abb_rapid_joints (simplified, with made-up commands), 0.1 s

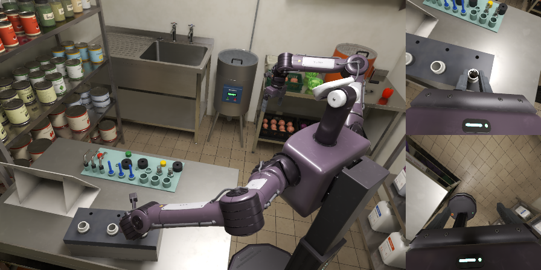R joints -35 144 46 99 -79 40 139, 484 -241 354, 0 0 -100, 0 -100 0, 110. L joints 40 129 -78 99 -21 45 64, 297 610 217, 51 -26 -82, -46 -89 0, 24. Torso joints 750. Base. Camera -270 779 1109, 62 -47 -63, -57 -82 6
T_ROB_R: MoveAbsJ [-34.7,143.6,46.3,98.9,-79.2,40.4,139.4], v10, fine, tool0;
T_ROB_R: g_MoveTo 110.0;
T_ROB_L: MoveAbsJ [40.2,129.2,-78.3,99.4,-20.6,44.8,64.1], v10, fine, tool0;
T_ROB_L: g_MoveTo 24.1;
Set_torso [750.1];
Set_base [0.0,0.0,0.0];

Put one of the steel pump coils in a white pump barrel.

T_ROB_L: MoveAbsJ [40.4,128.6,-79.0,99.5,-20.2,44.2,63.9], v40, fine, tool0;
T_ROB_L: g_MoveTo 19.2;
